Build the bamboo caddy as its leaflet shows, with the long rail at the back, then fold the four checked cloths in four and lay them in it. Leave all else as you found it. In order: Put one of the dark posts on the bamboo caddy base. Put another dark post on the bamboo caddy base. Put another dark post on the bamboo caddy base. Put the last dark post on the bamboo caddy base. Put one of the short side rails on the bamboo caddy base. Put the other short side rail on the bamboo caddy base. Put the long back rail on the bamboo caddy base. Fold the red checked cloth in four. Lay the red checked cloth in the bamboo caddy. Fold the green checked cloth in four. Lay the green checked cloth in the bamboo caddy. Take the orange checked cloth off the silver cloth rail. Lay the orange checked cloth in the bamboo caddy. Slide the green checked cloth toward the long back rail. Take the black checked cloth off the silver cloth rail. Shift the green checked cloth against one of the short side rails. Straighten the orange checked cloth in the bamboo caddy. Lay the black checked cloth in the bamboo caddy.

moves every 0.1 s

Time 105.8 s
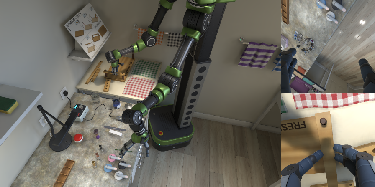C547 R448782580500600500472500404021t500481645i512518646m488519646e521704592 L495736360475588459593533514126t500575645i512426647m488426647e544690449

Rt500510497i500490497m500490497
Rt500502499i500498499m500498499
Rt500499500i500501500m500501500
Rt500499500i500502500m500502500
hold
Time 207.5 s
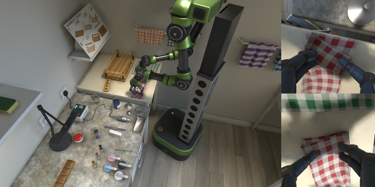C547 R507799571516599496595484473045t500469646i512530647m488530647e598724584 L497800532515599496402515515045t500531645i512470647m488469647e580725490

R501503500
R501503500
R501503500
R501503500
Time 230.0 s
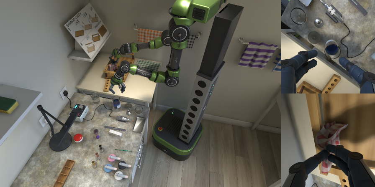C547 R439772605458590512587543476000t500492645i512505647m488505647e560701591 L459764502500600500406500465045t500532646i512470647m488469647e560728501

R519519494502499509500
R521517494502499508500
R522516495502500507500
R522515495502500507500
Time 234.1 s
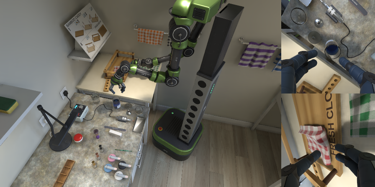C547 R475788596437576517573565479030t500476645i512523646m488523646e604726588 L459764502500600500406500465045t500532646i512470647m488469647e560728501

R516477495497500488500
R516476495497499487500
R516473494496499485500
R517472494495499484500
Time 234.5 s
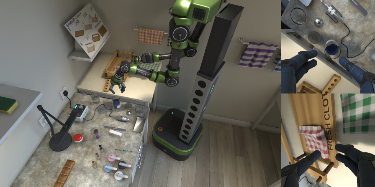C547 R480781595448584515581554477030t500476645i512523646m488523646e608727588 L459764502500600500406500465045t500532646i512470647m488469647e560728501

R517472494495499483500
R515476494496498485500
R510484495497498489500
hold
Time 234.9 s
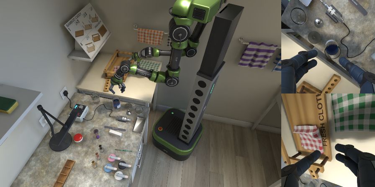C547 R485774593462592510588540476030t500476645i512523646m488523646e608727588 L459764502500600500406500465045t500532646i512470647m488469647e560728501

hold
hold
hold
hold
R507503501499501498500
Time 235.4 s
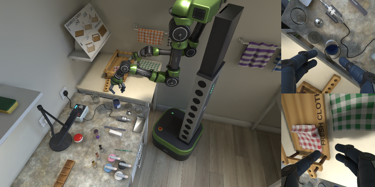C547 R485773593464593509590537476030t500476645i512523646m488523646e608726588 L459764502500600500406500465045t500532646i512470647m488469647e560728501

R514508503499501495500
R524514504498502491500
R531519506497502488500
R536522506496502486500
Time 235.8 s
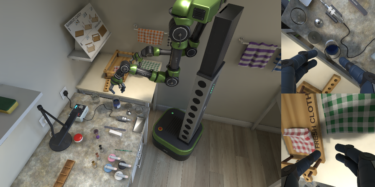C547 R491777594471595508592530474030t500476645i512523646m488523646e610727589 L459764502500600500406500465045t500532646i512470647m488469647e560728501

R538523507495502485500
R538525506495502485500
R536526506495502485500
R534529506496501486500
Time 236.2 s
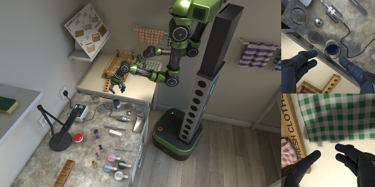C547 R502784596486599503594514470030t500476645i512523646m488523646e613727589 L459764502500600500406500465045t500532646i512470647m488469647e560728501

R531532505496501486500
R526533504497500489500
R520531503498500491500
R512528502
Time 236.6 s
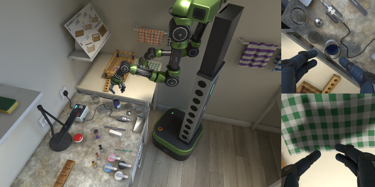C547 R510793597498600500595502470030t500476645i512523646m488523646e614727590 L459764502500600500406500465045t500532646i512470647m488469647e560728501

R507522501
R503515500
hold
hold
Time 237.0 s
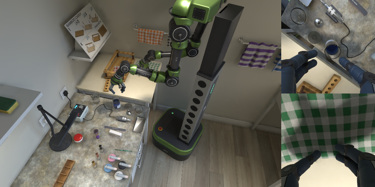C547 R512800597502600499595498470030t500476645i512523646m488523646e613727590 L459764502500600500406500465045t500532646i512470647m488469647e560728501

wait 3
R501500500
R501501500500501500500
R501502500
R501502500
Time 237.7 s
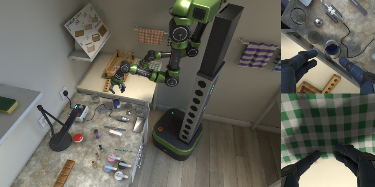C547 R512801597502600499595498469030t500476645i512523646m488523646e613727590 L459764502500600500406500465045t500532646i512470647m488469647e560728501

R501502500
R501502500
R501503500
hold
R501502496
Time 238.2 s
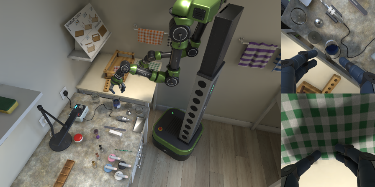C547 R512802597502600500595498469029t500477645i512523646m488523646e613727590 L459764502500600500406500465045t500532646i512470647m488469647e560728501

R500502492t500499501
R498502485
R496501479
R495502474t500498501
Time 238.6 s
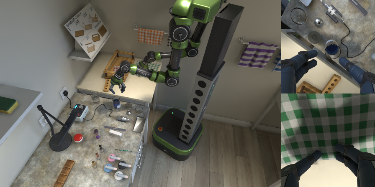C547 R511802594501600500595499469029t500477645i512523646m488523646e612727589 L459764502500600500406500465045t500532646i512470647m488469647e560728501

R494502469
R493502465
R492502461t500498501
R491502458
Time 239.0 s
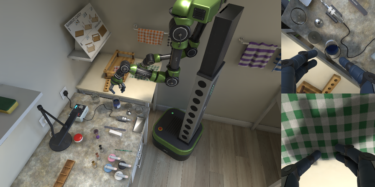C547 R509802584501600500595499469029t500477645i512523646m488523646e609727588 L459764502500600500406500465045t500532646i512470647m488469647e560728501

R490501456t500497501
R490502455
R490502455
R490502455
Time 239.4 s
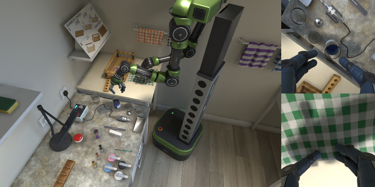C547 R505801571501600500595499469030t500475646i512523646m488523646e603725584 L459764502500600500406500465045t500532646i512470647m488469647e560728501

R491502455
R491502455
R491502455
R491501456
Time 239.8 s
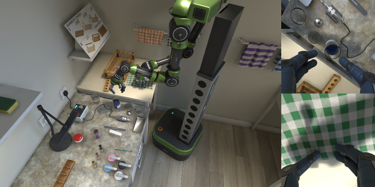C547 R502801557501600500595499469031t500475646i512523646m488523646e597723579 L459764502500600500406500465045t500532646i512470647m488469647e560728501

R491501457t500499500
R491502460
R492502462
R493501466
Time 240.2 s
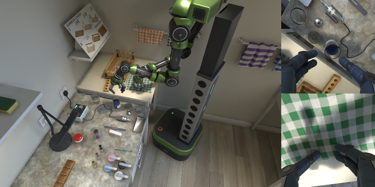C547 R499801546501600500595499469031t500475645i512523646m488523646e590719573 L459764502500600500406500465045t500532646i512470647m488469647e560728501

R494501469t500499501
R495501474
R496501478t500500501
R498501484
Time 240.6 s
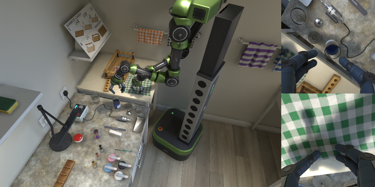C547 R496801537501600500595499469030t500476646i512523646m488523646e584716568 L459764502500600500406500465045t500532646i512470647m488469647e560728501

R499502489
hold
hold
hold
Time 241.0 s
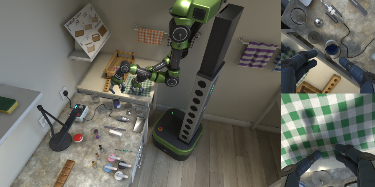C547 R495801534501600500595499469029t500477646i512523646m488523646e583714566 L459764502500600500406500465045t500532646i512470647m488469647e560728501

hold
R502496500t500498500 L506500505500502500500t500499500i500501500m500501500
R502489501 L510501509500504500500
R502481504500499499500 L517503516500506500500t500496499i500503499m500504499
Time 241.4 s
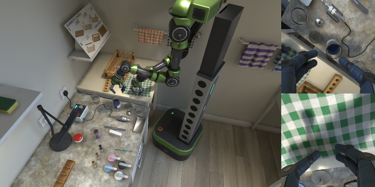C547 R495800533502600500595498469031t500475646i512523646m488523646e583715566 L461764503500600500405500467044t500531646i512470647m488470647e561728501

R503475510t500501500 L523503520499508500500t500498500i500502500m500502500
R505479518500498500500t500501500 L527504524499510500500t500496499i500503499m500503499
R506485526500498500500 L528504525500510500500t500499500i500501500m500501500
R507491531500497500500 L528505526500511500500t500497500i500502500m500503500
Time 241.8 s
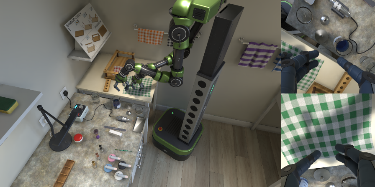C547 R496794539502600500596498471030t500476646i512523646m488523646e587718570 L468766510500600499403500477038t500528645i512473646m488473646e568728500

R506494534500497500500 L527506526500511500500t500500501m500501501
R506495534500497501500 L527507525500511499500t500497500i500502500m500502500
R507495535500497501500 L527509524500511499500t500499500m500501500
R507496535500497501500 L527512523501510499500
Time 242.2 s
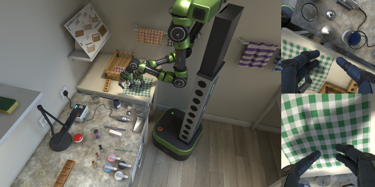C547 R498793550502600500597498474030t500476646i512523646m488523646e593721576 L476768518501600499401500488034t500526645i512474646m488474647e574727497

R507496536500497500500 L526515522501511500500i500499500
R507498536500497500500 L525519521501511499500i500501500m500501500
R507499535500497500500 L524521520500511499500i500499500
R506500535500497500500 L523523519500510499500t500497499i500502500m500503499
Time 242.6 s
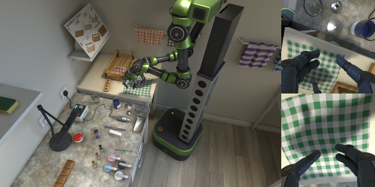C547 R500792559502600499597498477030t500476646i512523646m488523646e598723581 L483773524501600499400501499034t500526645i512475646m488475647e580726493

R507501535500497500500 L522523519500510499500t500499500m500502500
R506501535500497500500 L522524518500510499500t500497500m500502500
R507502535500497499500 L521525518500510499500t500500501
R506502535500497499500 L520527515500509499500t500498500i500501500m500502500
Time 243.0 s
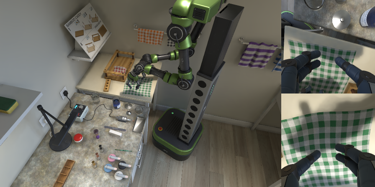C547 R502793571502600499598498480030t500476646i512523646m488523646e601725584 L490782530502600499401503511030t500524645i512476646m488477646e582725489

R506503535500497499500 L518530513501507500500t500501500m500499500
R506505534 L514532509501505500500m500499500
R506508532500497500500 L511533506
R505514524500498500500 L509532504
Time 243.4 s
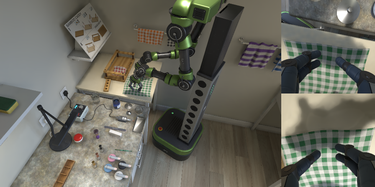C547 R503794582503600499599497483030t500476646i512523646m488523646e604726587 L494792533503600499401503516030t500524645i512477646m488477646e583724487

R504518515 L507529502
R503520507 L506524502
R502517503 L504519501
R501511501 L503512500
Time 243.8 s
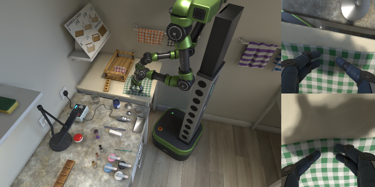C547 R504800584503600499599497484030t500476646i512523646m488523646e604726588 L495800534503600499401503516031t500524645i512477646m488477646e582724486

hold
L501502500
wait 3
R501501499 L501500500
R501502499 L501501500
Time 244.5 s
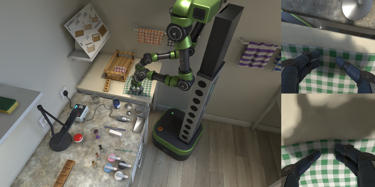C547 R504801584503600499599497484030t500476646i512523646m488523646e603725588 L495801534503600499401503516031t500524645i512477646m488477646e582724487

R501504499 L501502500
R502505500 L501503500
R502504500 L501504500
L501504500
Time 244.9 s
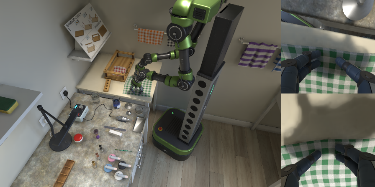C547 R503802584502600499599498484029t500477645i512523646m488523646e603725588 L495801534502600499401503516030t500524645i512477646m488477646e582724487

L501504500
Li500500501
Rt500498500 L502503499t500501501
L502502499
Rt500498501
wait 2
Rt500503501i500496501m500496501 Lt500496501i500505500m500505500
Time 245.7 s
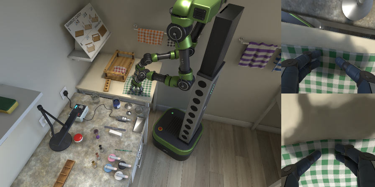C547 R503802584502600499599498484029t500477645i512523646m488523646e603725588 L495802534502600499401502516029t500523645i512477647m488477646e582724487

Rm500496500
Rt500504500i500495500m500495500 Lt500495500i500506500
Rt500505500i500494500m500494500 Lt500495500i500506500m500505500
Rt500505500i500494500 Lt500495500i500506500m500505500
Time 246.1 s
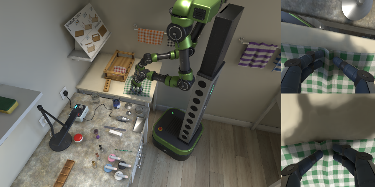C547 R503802584502600499599498484018t500482645i512517647m488516647e603725588 L495802534502600499401502516017t500517645i512484647m488483647e582724487

Rt500504500i500495500m500495500 Lt500496500i500506500m500505500
Rt500504501i500495500m500494500 Lt500496500i500506500m500505500
R502503500t500504501i500495500m500494500 Lt500496500i500506500m500505500
Rt500504500i500494500m500494500 Lt500496501i500505500m500505500
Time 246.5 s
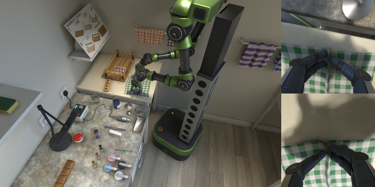C547 R503802584502600499599497484007t500487645i512511647m488510647e603725588 L495802534502600499401502516005t500512645i512491647m488489647e582724487

Rt500505500i500495500m500494500 Lt500497501i500505500m500505500
Rt500505500i500495500m500494500 Lt500496501i500505500m500505500
Ri500495500m500494500 Lt500495500i500506500m500505500
Rt500501500i500495500m500494500 Lt500499500i500507499m500505500
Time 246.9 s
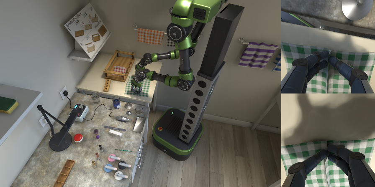C547 R503801584503600499599497484000t500490646i512507647m488506648e603725588 L495801534502600499401502516000t500510646i512493648m488493647e582724487

Ri500494499m500498499 Li500502499m500506500
Rt500502499i500496499m500497499 Lt500497499i500504498m500502499
Rt500507498i500496498m500494498 Lt500492497i500507497m500504497
Rt500511495i500493496m500491496 Lt500489495i500510496m500507496
Rt500513494i500491495m500489495 Lt500486494i500512495m500509495
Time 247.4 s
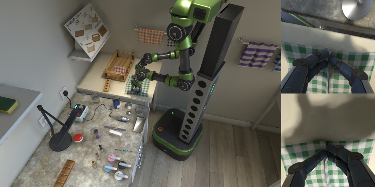C547 R504801584503600499599497484000t500489646i512505647m488505648e603725588 L495801534502600499401502516000t500510646i512494648m488494647e582724487

Ri500491496
Lm500509496
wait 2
R502498500 L501498500
R502492500 L501491500
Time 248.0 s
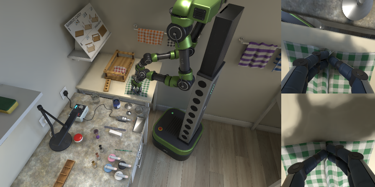C547 R504801584503600499599497484000t500490646i512505647m488505647e603725588 L495801534502600499401502516000t500509646i512494647m488494647e582724487

R500483501 L499482500
R498474501 L497473500500501501500
R496470501500501502500 L494470500t500489495
R494468501501502502500 L492469500500502502500
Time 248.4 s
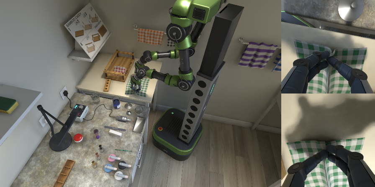C547 R503794584502600499599498484000t500490645i512505647m488505647e604726588 L494794534502600499401502517000t500508645i512495647m488495647e583724486

R492469501501502503500 L489469501501502503500
R490469501501502503500 L487469502501502503500
R490469502501502503500 L486469502501502503500
R490469502501502503500 L486469502500502503500
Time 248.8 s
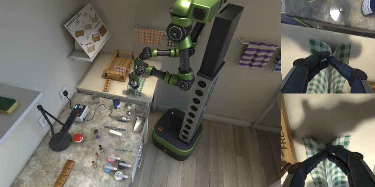C547 R499785585499600500598501481000t500490645i512505647m488505647e604726588 L490785535499600500402499519000t500508645i512495647m488495647e582724487

R490468502501502503500 L486469502500502503500
R490469501501502503500 L486469502501502503500
R490471501501502503500 L488471501501502503500
R492474501501502503500 L489474501
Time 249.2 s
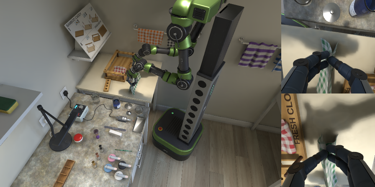C547 R496775585496600501598504479000t500490645i512505647m488505647e602725587 L485775535496600501402496521000t500508645i512495647m488495647e581725489

R494479501 L491479501500501502500
R495483501501501502500 L493484501500501502500
R497489501 L496489501
hold
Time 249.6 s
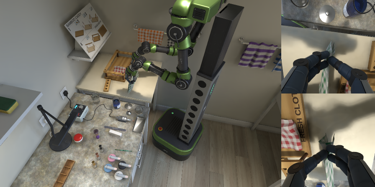C547 R494771586494600502597506478000t500490645i512505647m488505647e600725587 L483771536494600501403494522000t500508645i512495647m488495647e579725490

hold
hold
hold
hold
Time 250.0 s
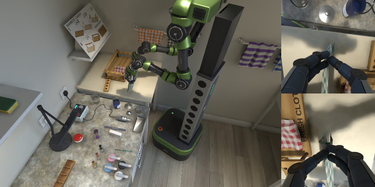C547 R494770586494600502597506478000t500490645i512505647m488505647e600725587 L483770536494600501403494522000t500508645i512495647m488495647e579726491

hold
hold
hold
hold
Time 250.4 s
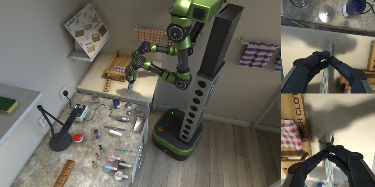C547 R494770586494600502597506478000t500490645i512505647m488505647e600725587 L483770536494600501403494522000t500508645i512495647m488495647e579726491

hold
hold
hold
hold
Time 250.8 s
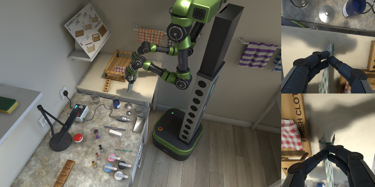C547 R494770586494600502597506478000t500490645i512505647m488505647e600725587 L483770536494600501403494522000t500508645i512495647m488495647e579726491

hold
hold
hold
hold
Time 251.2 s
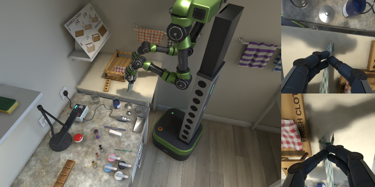C547 R494770586494600502597506478000t500490645i512505647m488505647e600725587 L483770536494600501403494522000t500508645i512495647m488495647e579726491

hold
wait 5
R503504500500501502500 L502504499501500502500
R505508499500501504500 L504509499501500504500
R509515498501500507500 L508516498502500507500
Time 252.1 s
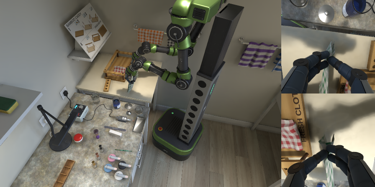C547 R494771586493600502597508478000t500490645i512505647m488505647e601725587 L483771536493600502403492522000t500508645i512495647m488495647e580725490

R512519497502500508500 L511519497503500508500
R517520496502500509500 L516520495503500509500
R520519495502500508500 L520519495503500508500
R522518495502500508500 L522518494502500508500
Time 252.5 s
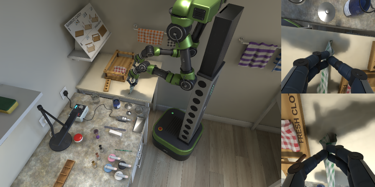C547 R498777584484599504596516478000t500490645i512505647m488505647e610727588 L486777535484599505404483522000t500508645i512495647m488495647e587723485

R523517494502500507500 L523517494502500508500
R524517494502500507500 L524517494502500507500
R524517494502500507500 L524517494502500507500
R524518494502500508500 L523517494502500507500
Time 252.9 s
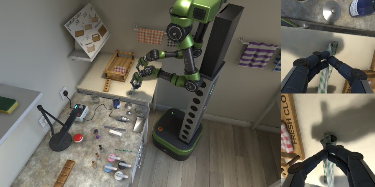C547 R505783583477597506595524478000t500490645i512505647m488505647e620728588 L493783533477597507405476521000t500508645i512495647m488495647e593719478

R523518494502500508500 L523518494502500508500
R523518494502500508500 L523518494502500508500
R523518494502500508500 L523519494502500508500
R523519494502500508500 L523519494502500508500
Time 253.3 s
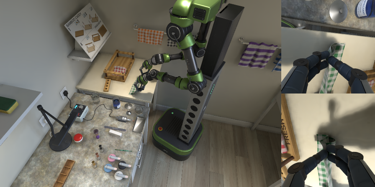C547 R511788581469595508592532479000t500490645i512505647m488505647e629728590 L500788531469595508408468520000t500508645i512495647m488495647e596715470

R522519494502500508500 L522519494502500508500
R521519495502500508500 L522519494502500507500
R521519495502500507500 L520519495502501507500
R520519495501500506500 L519518495502501506500
